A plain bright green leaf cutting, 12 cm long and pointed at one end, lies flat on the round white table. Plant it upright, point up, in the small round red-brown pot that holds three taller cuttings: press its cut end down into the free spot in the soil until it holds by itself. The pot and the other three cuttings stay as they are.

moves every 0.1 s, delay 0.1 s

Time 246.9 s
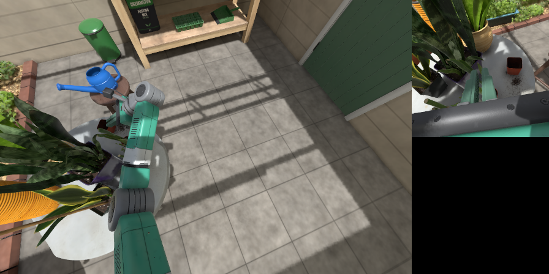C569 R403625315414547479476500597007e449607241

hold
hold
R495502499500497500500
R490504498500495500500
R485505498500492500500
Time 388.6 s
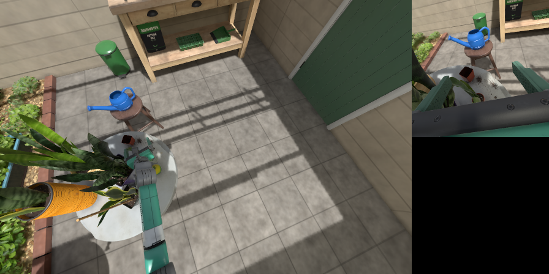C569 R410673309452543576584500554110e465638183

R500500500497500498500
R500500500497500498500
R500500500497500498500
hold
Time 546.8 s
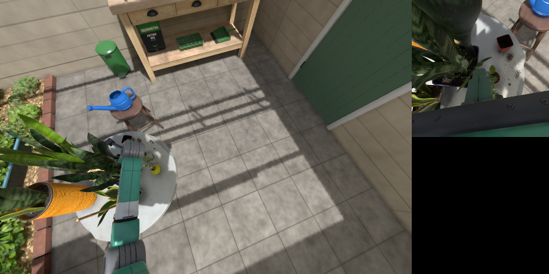C569 R393677299439578517521494598000e442623203

hold
hold
hold
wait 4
R501498499
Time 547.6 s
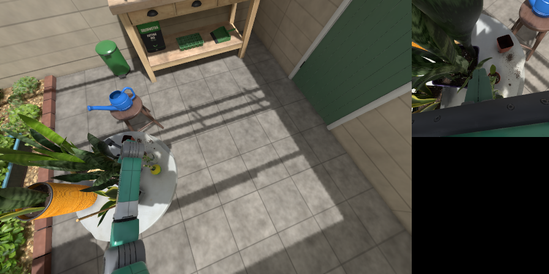C569 R393677299439578517521494598000e442623203

R503496499
R505494498e503503498
R506493498e503503498
R505492498e502502498
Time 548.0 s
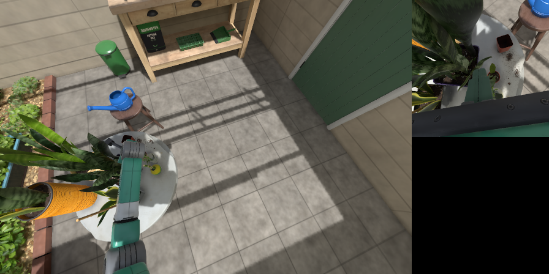C569 R394676298440578517521494598000e442624203

R505492499
R506493499
R506492499
R506492498
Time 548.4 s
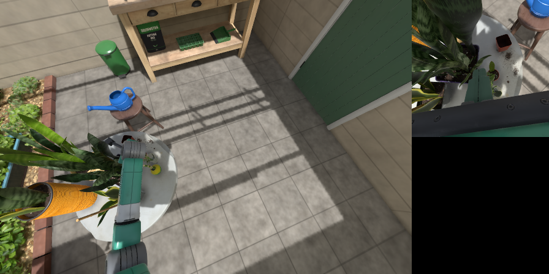C569 R397672298440578518521494598000e443625201

R506493498
R505495498
R503495499
R502496500
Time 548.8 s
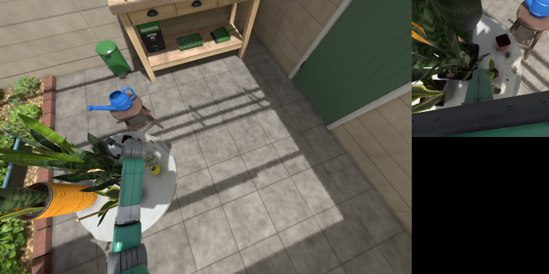C569 R399669297439578517521494598000e443625200

R502497500500500500509
R504499499499502500500
R505500499499505501520
R507501499499508501500
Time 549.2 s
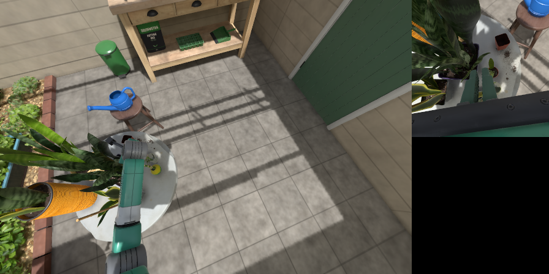C569 R400668297440578518522495597008e443625200

R508502499498510501512
R509501499498511501500
R508501499498511501508e502503488
R507501499499509501500
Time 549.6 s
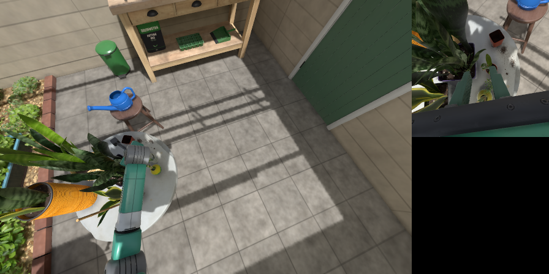C569 R403669296441577524535497594033e443625196

R507501500499507501503
R504500500499505501500
R503501499500504500500
R501501499500502500500
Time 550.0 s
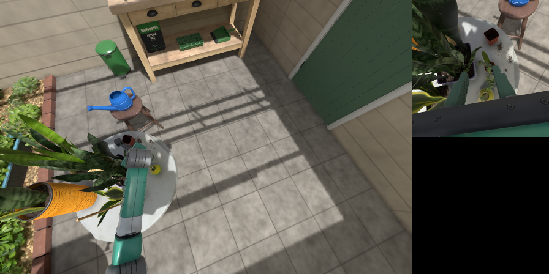C569 R406669296443577529546500589044e444626192

hold
hold
hold
hold
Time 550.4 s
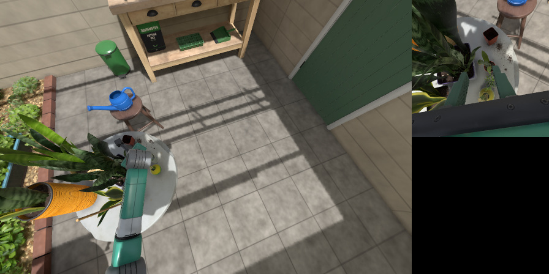C569 R406669296443577530547500588044e443626192

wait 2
R501502501499502500500
R502506502498505499497
R502509503496508499500
R502511503495509499500
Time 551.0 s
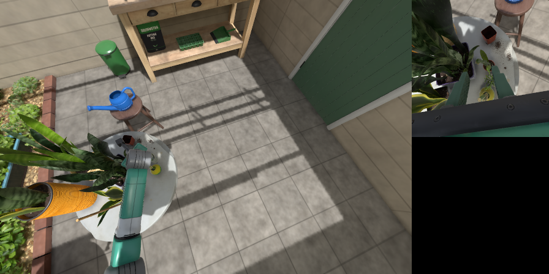C569 R407671296445578531551501586041e443626192

R501511503496509498500
R501511503496509498500
R499511503497506499500
R497510504
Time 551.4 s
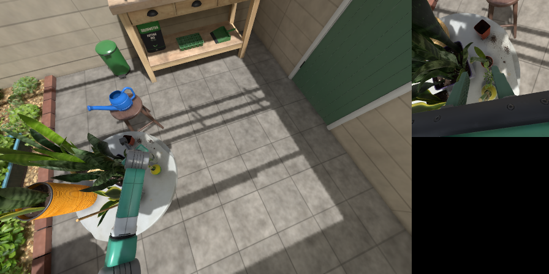C569 R407675297450580532560505580041e440623192

R495509504
R494509504
R494509504
R495509503
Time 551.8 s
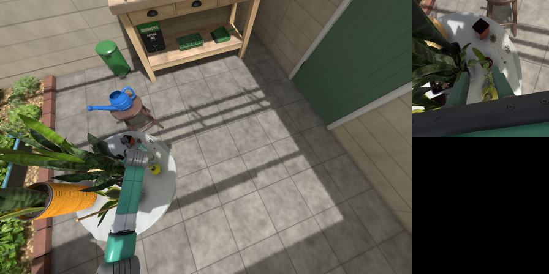C569 R405679299451581533562506578041e439623194

R496507503
R496506502
R497504502
R498503501e503502501
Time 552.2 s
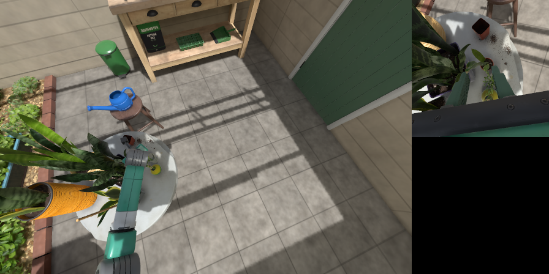C569 R403683300451581533562506578041e439622196

hold
hold
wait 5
R499500501
R498500502
